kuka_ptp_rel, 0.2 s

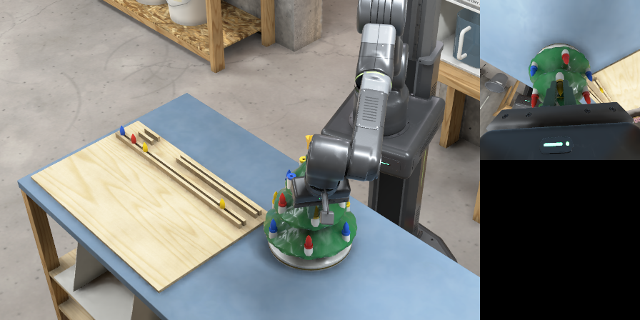R joints -17 50 54 -7 96 160, 627 73 159, -28 -21 -94, 60 -80 0, 12. Torso joints 479. Base. Camera 1756 582 1298, -67 -41 -63, -49 87 -4

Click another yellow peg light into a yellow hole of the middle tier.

PTP_REL {A1 -0.12, A2 0.02, A3 -0.36, A4 -0.08, A5 0.31, A6 0.08}
GRIP(25.8)
